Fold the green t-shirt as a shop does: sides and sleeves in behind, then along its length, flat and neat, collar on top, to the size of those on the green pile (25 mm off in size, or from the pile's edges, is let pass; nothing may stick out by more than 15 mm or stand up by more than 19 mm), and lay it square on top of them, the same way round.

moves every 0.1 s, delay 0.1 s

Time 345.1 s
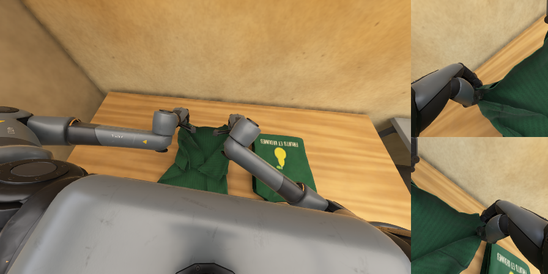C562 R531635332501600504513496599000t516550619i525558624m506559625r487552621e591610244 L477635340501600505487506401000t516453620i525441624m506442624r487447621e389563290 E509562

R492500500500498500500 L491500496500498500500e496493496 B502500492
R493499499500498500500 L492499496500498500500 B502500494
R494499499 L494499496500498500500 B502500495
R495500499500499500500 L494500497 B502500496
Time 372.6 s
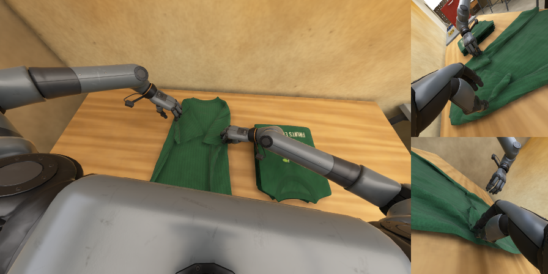C562 R526650326467593513413464535000t514541623i524554625m506557624r487557622e618582250 L460631349500600500401500516035t517479624i526427625m506427625r485427621e388543294 E509562

R500498500499500498500t501484500i501512499m500509500r499509499
Rt500495500i500503500m500502500
R500498500500500498500
Rt500501500r500501500
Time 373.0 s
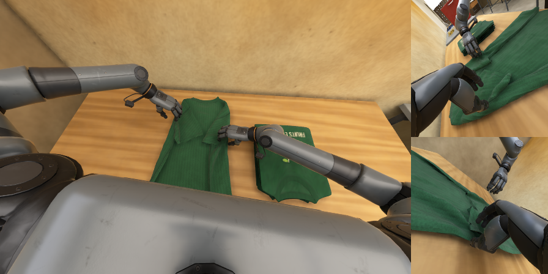C562 R527649326469594512413466535038t517519623i526574624m506574624r485572621e618582251 L460631349500600500401500516035t517479624i526427625m506427625r485427621e388543294 E509562

R499497500499500498500t500501500
R499497500499500498500
R499497500499500498500
R500497500499500498500
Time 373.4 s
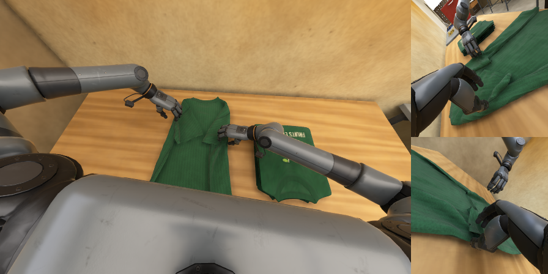C562 R526648326472595511412470536036t517520623i526573625m506573625r485573621e618581251 L460631349500600500401500516035t517479624i526427625m506427625r485427621e388543294 E509562

R499497500499500498500
R499497500499500498500
R499497499499500498500
hold
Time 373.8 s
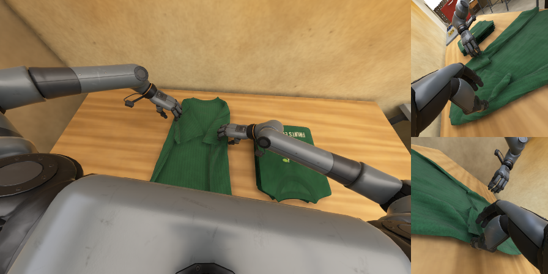C562 R526647326475596510411473536036t517520623i526573625m506573625r485573621e618581252 L460631349500600500401500516035t517479624i526427625m506427625r485427621e388543294 E509562

R500499500
hold
hold
R499502500500500499500
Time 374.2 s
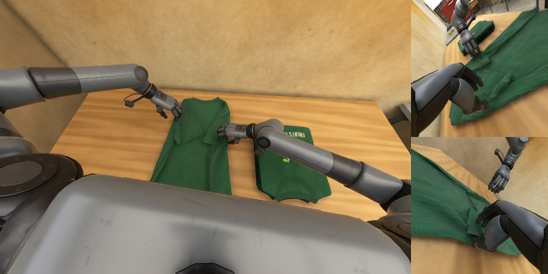C562 R526646326476597509411474536036t517520623i526573625m506573625r485573621e618581252 L460631349500600500401500516035t517479624i526427625m506427625r485427621e388543294 E509562

R498503501500500497500
R498504501499500497500
R498503502499500497500
R498503502499500497500
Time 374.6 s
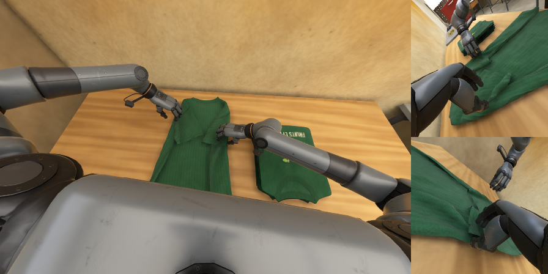C562 R526648327479597508410478537036t517520623i526573625m506573625r485573621e617582253 L460631349500600500401500516035t517479624i526427625m506427625r485427621e389543294 E509562

R498503501499500498500
R498503501499500497500
R498503501499500497500
R498502501
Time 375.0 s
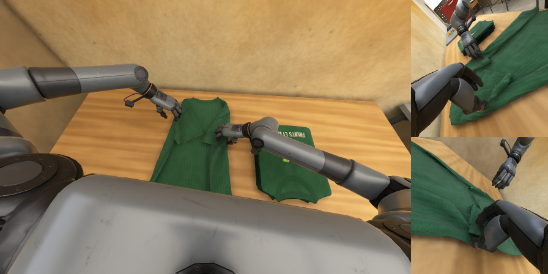C562 R525649327484598507409482537036t517520623i526573625m506573625r485573621e615584255 L460631349500600500401500516035t517479624i526427625m506427625r485427621e388543294 E509562

hold
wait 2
R500500500t500505500i499495500m500495500r500495500
hold
R499500501i499494500m500495500r500495500
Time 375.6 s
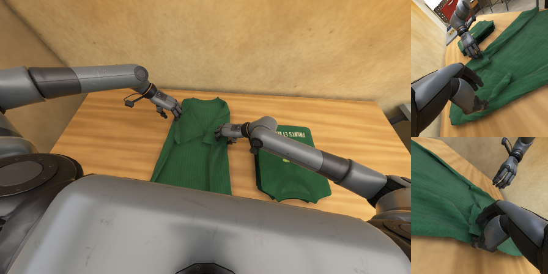C562 R524650328484599507409483537034t517521623i526572625m506572625r485572621e615584255 L460631349500600500401500516035t517479624i526427625m506427625r485427621e388543294 E509562

Rt500504500i499494500m500495500r500495500
R499500500t500504500i499494500m500495500r500495500
R498500500t500504500i499494500m500495500r500495500
R498499500t500504500i499494500m500495500r500495500
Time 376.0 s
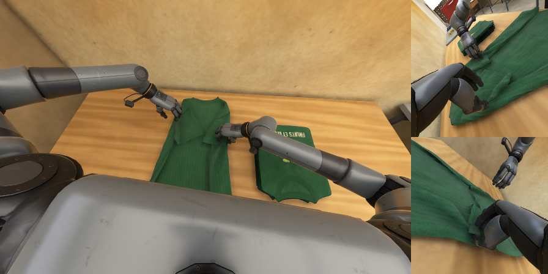C562 R524650328484599507409483537021t517527624i525564625m506565625r486565621e614584256 L460631349500600500401500516035t517479624i526427625m506427625r485427621e388543294 E509562

Rt500504500i499494500m500495500r500495500
R499498501t500504500i499494500m500495500r500495500
R499498501t500504500i499493500m500495500r500495500
R499498500t500504500i499493500m500495500r500495500
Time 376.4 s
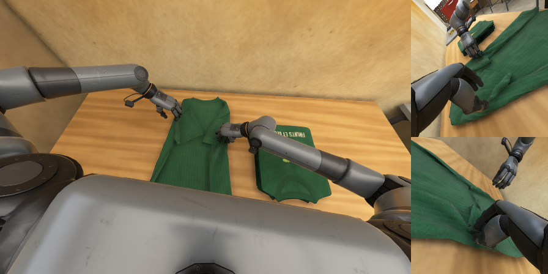C562 R523649328484599507409483537009t517532624i524557625m506559625r486559621e614585256 L460631349500600500401500516035t517479624i526427625m506427625r485427621e388543294 E509562

R499498500t500505500i499493499m500495500r500495500
R499497500t500505500i500494498m500494500r500495500
R498497501t500505500m500494500r500495500
R499497501t500507500m500495500r500495500
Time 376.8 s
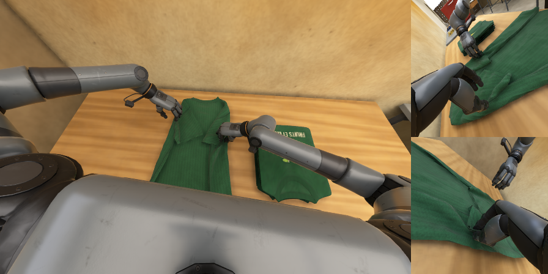C562 R523648328484599507409483537000t517535624i524551625m506552625r487553621e614585256 L460631349500600500401500516035t517479624i526427625m506427625r485427621e388543294 E509562

R499497500t500503499i500498499m500499499
Rt502519493i499489496m500494497
Rt505534484i498480491m500489494r500499500
Rt507543476i498474486m500486492
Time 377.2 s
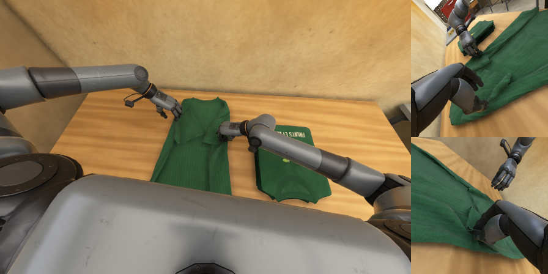C562 R522647328484599507409483537000t516537624i524551625m506550625r487548621e614584256 L460631349500600500401500516035t517479624i526427625m506427625r485427621e388543294 E509562

hold
Rt507541477
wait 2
R500496501 L506500499500497500500
R501492501 L512500498500495501500
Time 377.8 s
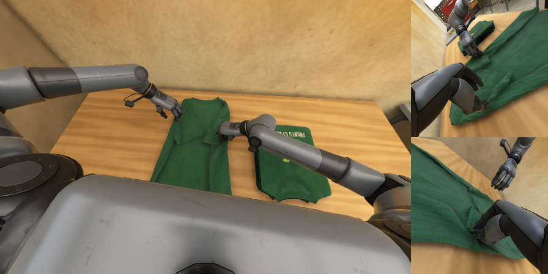C562 R523647328484599507409483537000t515539624i524550625m506550625r487548621e614584256 L460631349500600500401500516035t517479624i526427625m506427625r485427621e388543294 E509562

R502490502 L514501497500494501500
R502491502 L514502497500493501500
R501491501 L514502497500493502500
R501492501 L513502497500494502500
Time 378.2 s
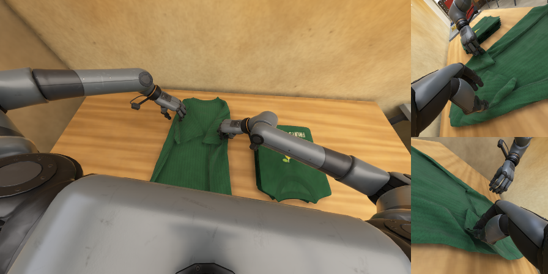C562 R523644329484598507409483537000t515539624i524550625m506550625r487548621e615583257 L466632348498600500400498507035t517479624i526427625m506427625r485427621e389544294 E509562

R501493501 L513503497500494501500
R501493501 L513503498500494501500
R502493502 L513503497500494501500
R502493502e503493503 L513503497500494501500
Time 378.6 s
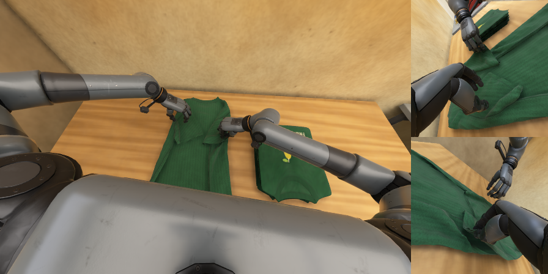C562 R523640330484598507409483537000t515539624i524550625m506550625r487548621e616581257 L472633346496600499400496497035t517479624i526427625m506427625r485427621e390544296 E509562

R501494502 L513504497500494501500
R501495501 L512504498500494501500e504499506
R502495501e500500500 L512504497500494501500e505501506
R503494502e501496500 L512504497500494502500
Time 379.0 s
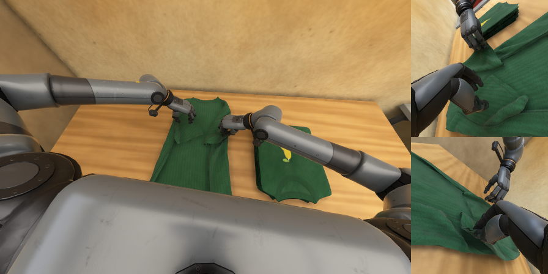C562 R524637330484598507409483537000t515539624i524550625m506550625r487548621e617579258 L477634345494600498401494488035t517479624i526427625m506427625r485427621e392544298 E509562

R502495502e502494501 L512506497500494502500
R502496501 L512507497500495501500
R502496502 L511507497500494501500
R503496502 L511508497500494502500
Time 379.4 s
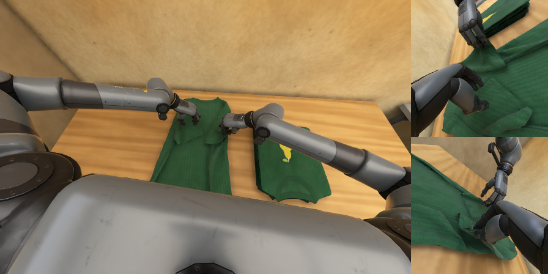C562 R525636331484598507409483537000t515539624i524550625m506550625r487548621e617578258 L482637344492600497403492479035t517479624i526427625m506427625r485427621e394548301 E509562

R503496501 L511508497500494502500
R502496501 L511508497500494501500
R502496502 L511509497500494501500
R503497502 L511509497500495502500
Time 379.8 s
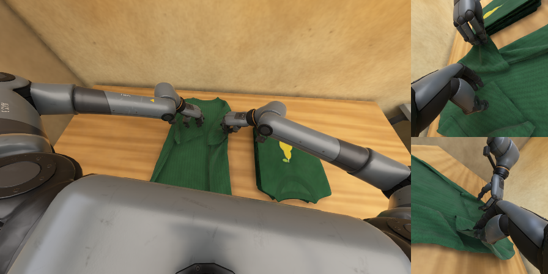C562 R526634332484598507409483537000t515539624i524550625m506550625r487548621e618576259 L487640343490599496405489470035t517479624i526427625m506427625r485427621e396552302 E509562

R503497502 L511509497500495502500
R503497501 L510509497500495501500
L506506498500496500500
hold
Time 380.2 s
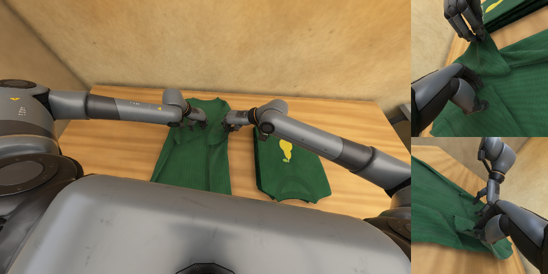C562 R527633333484598507409483537000t515539624i524550625m506550625r487548621e619575259 L492645341488599495408486463035t517479624i526427625m506427625r485427621e399558304 E509562

L499500500500500500500
hold
hold
hold
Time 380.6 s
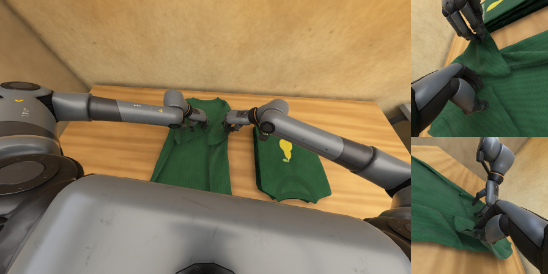C562 R528632333484598507409483537000t515539624i524550625m506550625r487548621e619575259 L492645341488599494409487461035t517479624i526427625m506427625r485427621e399559304 E509562

R500500500
L501501500500501500500
L504504500501503499500
L505507501501505499500
L505508501500506499500
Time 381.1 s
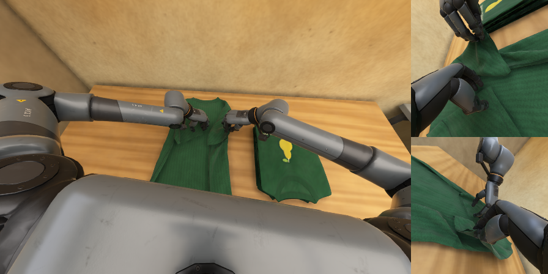C562 R528632333484598507409483537000t515539624i524550625m506550625r487548621e619575259 L493646341488599495407488464035t517479624i526427625m506427625r485427621e400560304 E509562

L504506500500506499500
L502506500501505499500
L502505500501504499500
L501504499
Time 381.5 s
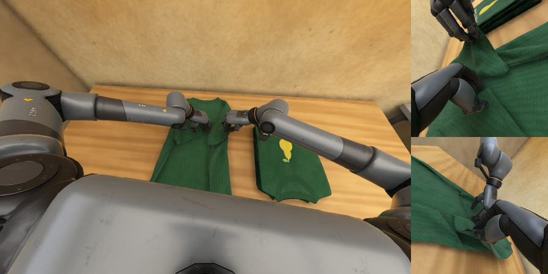C562 R527632333484598507409483537000t515539624i524550625m506550625r487548621e619575259 L495649342489599497405489472035t517479624i526427625m506427625r485427621e402561306 E509562

L500504500500501500500
L499504500
L500503500500501500500
L499503499
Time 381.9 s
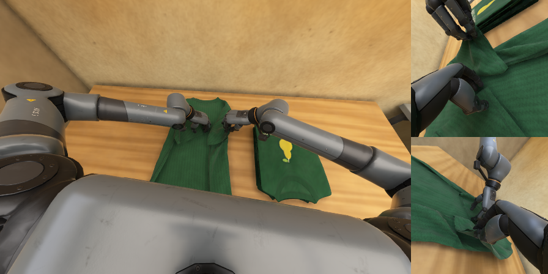C562 R528632333484598507409483537000t515539624i524550625m506550625r487548621e619575259 L495651342490599497404489474035t517479624i526427625m506427625r485427621e402561306 E509562

hold
L499501500
hold
hold
hold
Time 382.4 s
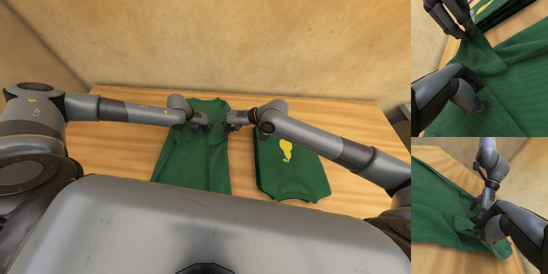C562 R528632333484598507409483537000t515539624i524550625m506550625r487548621e619575259 L495652342490599497404489474035t517479624i526427625m506427625r485427621e403562306 E509562

Lt500493500i499506500m500506500r500504500
L499500500
Li499507500m500506500r500504500
L498500499t500495500i499507500m500506500r500504500
Lt500495500i499507500m500506500r500504500
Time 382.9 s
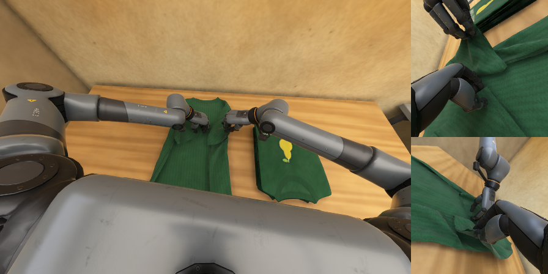C562 R528632333484598507409483537000t515539624i524550625m506550625r487548621e619575259 L494652342490599497404489474022t517472624i525434625m506434625r485431621e403562306 E509562

L499499499t500495500i499507500m500506500r500504500
L499498500t500495499i499507499m500506499r500504500
L499498500t500495499i499507499m500506499r500504500
Lt500495500i499507500m500506500r500504500
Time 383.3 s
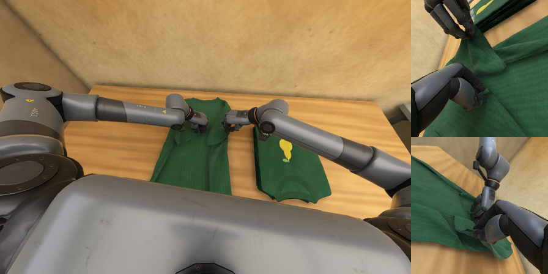C562 R528632333484598507409483537000t515539624i524550625m506550625r487548621e619575259 L494651342490599497404489474008t517466623i524443625m506441625r486436621e402561306 E509562

L499499499m500505500r500504500
L499498499t500497500i499507499m500505500r500504500
L499497499t500495500m500505500r500504500
L498497500t500494500m500505500r500504500
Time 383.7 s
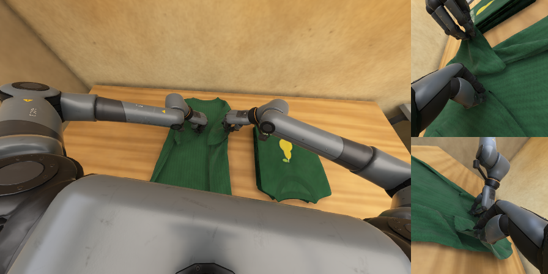C562 R528632333484598507409483537000t515539624i524550625m506550625r487548621e619575259 L493651341490599497404489474000t517464624i524448625m506448625r486441621e401561305 E509562

L498497500t500497499i500503499m500501499r500505500
L499497500t502481493i499513495m500506497r501509500
L499497500t504466484i498521490m500510494
Lt506457476i498527486m500514493
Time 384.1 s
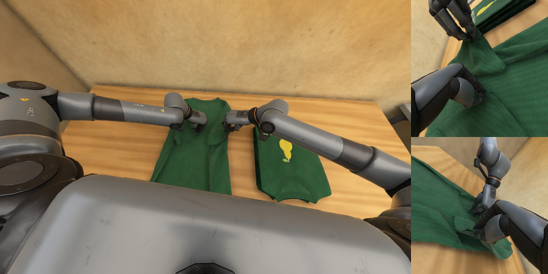C562 R528632333484598507409483537000t515539624i524550625m506550625r487548621e619575259 L493650341490599497404489474000t517463624i524449625m506450625r487449621e401560305 E509562

Lm500513493
hold
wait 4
L499495500500501499500
L498491500
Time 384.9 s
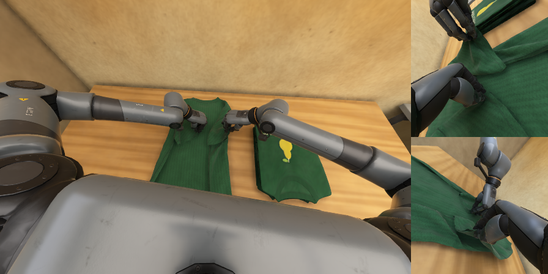C562 R528632333484598507409483537000t515539624i524550625m506550625r487548621e619575259 L493649341490599497404489474000t516461624i524449625m506450625r487452621e401559305 E509562

L497489500500501499500
L496488501501501499500
L495488501501502499500e496487499
L494488501500502499500
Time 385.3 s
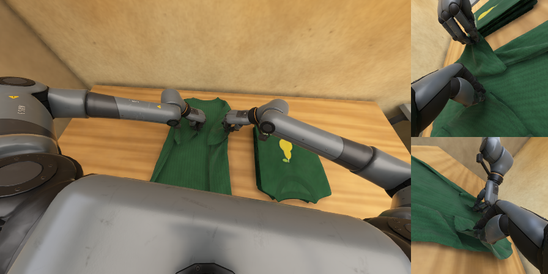C562 R528632333484598507409483537000t515539624i524550625m506550625r487548621e619575259 L491645341491600498403491476000t516461624i524449625m506450625r487452621e399556304 E509562

L494487502500501499500
L493487501500501499500
L491485502500502498500
L488484502500503498500
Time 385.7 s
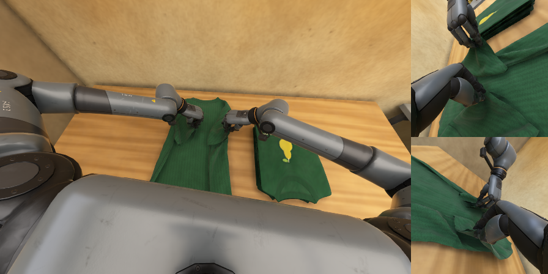C562 R528632333484598507409483537000t515539624i524550625m506550625r487548621e619575259 L489639342493600499403493478000t516461624i524449625m506450625r487452621e396550303 E509562

L485482502500504498500
L483481503500504498500
L482481503500504498500
L480481504500503499500
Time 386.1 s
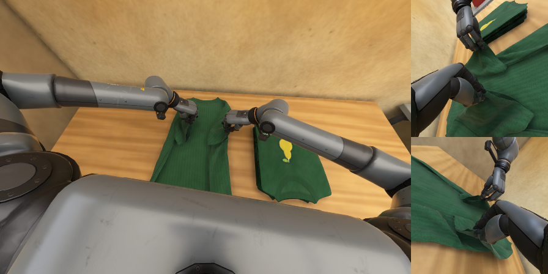C562 R528632333484598507409483537000t515539624i524550625m506550625r487548621e619575259 L482632343496600500401496483000t516461624i524449625m506450625r487452621e392543299 E509562

L478482504500503499500
L477484504500504498500
L477487504500504498500
L477491504500503499500
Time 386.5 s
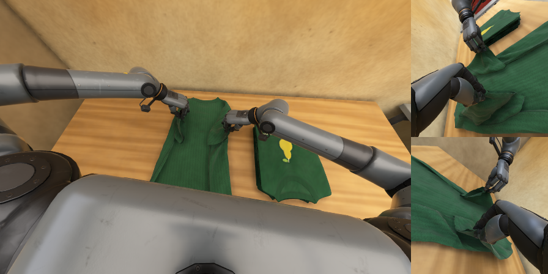C562 R528632333484598507409483537000t515539624i524550625m506550625r487548621e619575259 L473624345499600500401499489000t516461624i524449625m506450625r487452621e388537293 E509562

L478494504499503500500
L479495504499503502500
L478496504500502503500
L477497504500501503500
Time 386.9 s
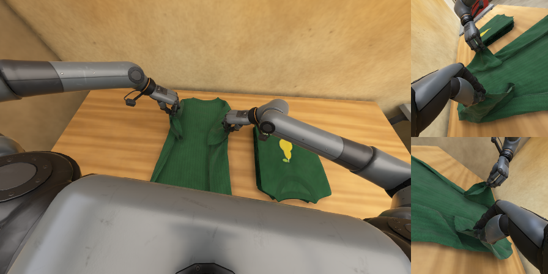C562 R528632333484598507409483537000t515539624i524550625m506550625r487548621e619575259 L463621347499600500400499493000t516461624i524449625m506450625r487452621e386535288 E509562

L476497504500501502500
L476497504499502502500
L475498505499502503500
L475499505500502503500
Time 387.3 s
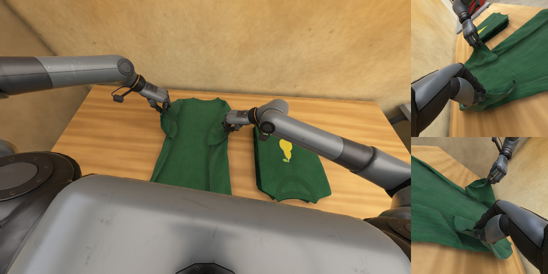C562 R528632333484598507409483537000t515539624i524550625m506550625r487548621e619575259 L453619349495600500400495496000t516461624i524449625m506450625r487452621e384533285 E509562

L475499505500502502500
L475499505500502502500
L484499502
hold
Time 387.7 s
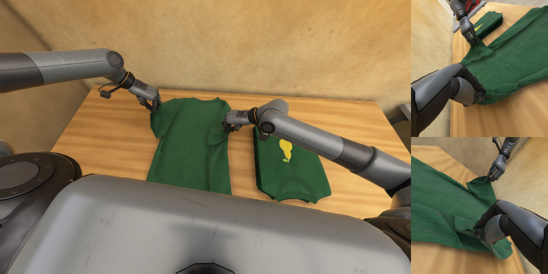C562 R528632333484598507409483537000t515539624i524550625m506550625r487548621e619575259 L442619351492600500400492499000t516461624i524449625m506450625r487452621e383532283 E509562

hold
hold
hold
L500500500
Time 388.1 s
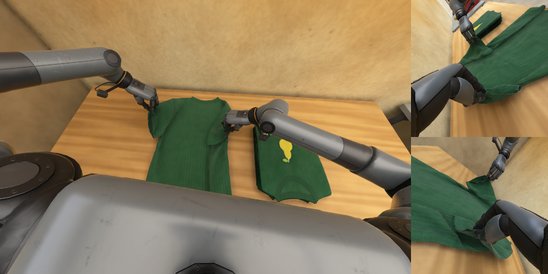C562 R528632333484598507409483537000t515539624i524550625m506550625r487548621e619575259 L440619351492600500400492499000t516461624i524449625m506450625r487452621e383532283 E509562

L500500501e502497503
hold
L501500501
hold
